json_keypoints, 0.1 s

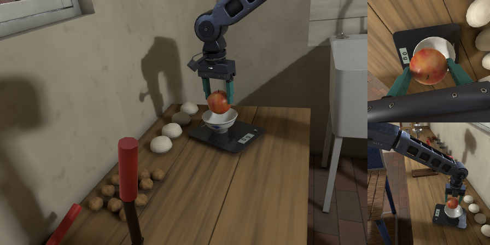R 356 745 947, 0 -1 -100, 32 95 -1, 74. Camera -442 489 1318, 79 39 -47, 37 -92 -15
{"arm": {"points": [356.0, 745.5, 1067.1, 340.7, 700.5, 947.4, 370.7, 789.3, 946.9]}}

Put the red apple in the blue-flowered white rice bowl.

{"arm": {"points": [369.3, 754.1, 1064.3, 356.3, 715.6, 944.4, 382.1, 792.1, 944.3]}}
